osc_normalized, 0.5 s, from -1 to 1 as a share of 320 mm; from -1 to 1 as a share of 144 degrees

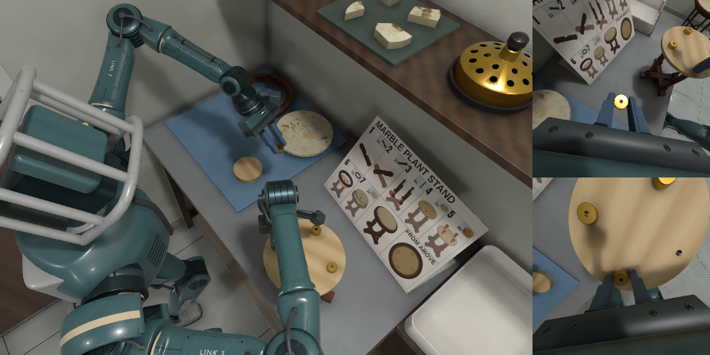R 397 -72 228, 0 -1 -100, -19 -98 1, 31. L 483 177 269, 38 -54 -75, -82 -57 -1, 22. Base. Camera 257 -426 1073, 17 53 -83, 95 -31 -1

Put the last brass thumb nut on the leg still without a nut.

[0.000, 0.000, 0.000, 0.002, 0.005, 0.444, 0.44, 0.000, 0.000, 0.000, 0.000, 0.000, 0.000, 1.00, 0.000, 0.000, 0.000]
